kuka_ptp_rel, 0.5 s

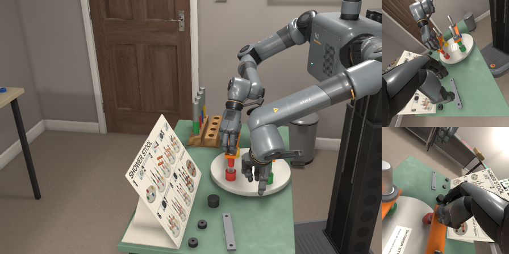R joints 48 37 -71 112 39 -55 30, 479 76 172, -1 0 -100, 55 83 0, 29, tips 17 25 123, 26 70 124, 6 72 124, -14 43 56. L joints 82 91 -103 90 147 -64 -98, 485 399 232, 1 0 -100, 0 100 0, 49, tips 17 -14 123, 27 -79 125, 6 -79 125, -13 -40 67. Torso joints 719. Base. Camera 801 1313 916, -12 -88 -46, -99 15 -3

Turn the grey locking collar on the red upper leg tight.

R: PTP_REL {A1 -8.21, A2 -18.88, A3 2.01, A4 -7.49, A5 -29.62, A6 -36.28, A7 47.41}
R: GRIP(13.7)
L: PTP_REL {A1 0.05, A2 0.00, A3 -0.01, A4 0.09, A5 -0.06, A6 0.05, A7 0.10}
L: GRIP(49.1)
